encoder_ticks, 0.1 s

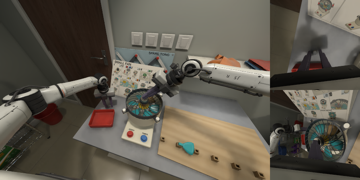R joints 94 32 -97 93 -69 50 -120, 502 23 221, 7 62 -78, -9 -78 -62, 0. L joints 67 39 -81 68 -104 78 -132, 549 296 14, 1 0 -100, 33 -94 0, 35. Torso joints 391. Base. Head 10 42. Camera 150 14 586, 73 13 -67, 18 -98 0
3114,2411,942,3111,1260,2612,685,0,2812,2496,1121,2824,863,2930,549,35,391,0,0,2048,2166,2531

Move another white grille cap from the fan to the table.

3106,2403,935,3104,1253,2607,686,0,2818,2495,1123,2825,866,2938,549,35,390,0,0,2048,2167,2530
